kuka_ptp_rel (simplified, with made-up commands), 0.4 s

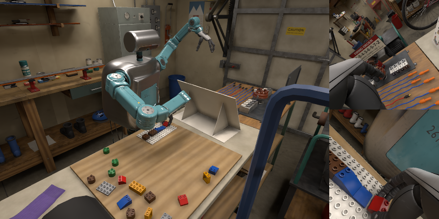R joints 80 27 -84 110 112 -90 -85, 301 -74 40, -1 0 -100, -98 22 1, 25, tips 15 26 124, 23 66 125, 6 66 125. L joints 40 108 12 99 109 -94 12, 347 478 408, 0 0 -100, -100 0 0, 96, tips 15 12 123, 21 -106 124, 4 -106 125. Torso joints 293. Base. Camera 760 -1003 657, -40 80 -45, 89 46 1

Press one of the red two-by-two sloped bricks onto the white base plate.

R: PTP_REL {A1 -0.26, A2 0.53, A3 -0.07, A4 0.01, A5 -0.23, A6 -0.08, A7 -0.55}
R: GRIP(10.6)
L: PTP_REL {A1 -0.13, A2 0.07, A3 0.06, A4 -0.02, A5 0.05, A6 0.07, A7 0.00}
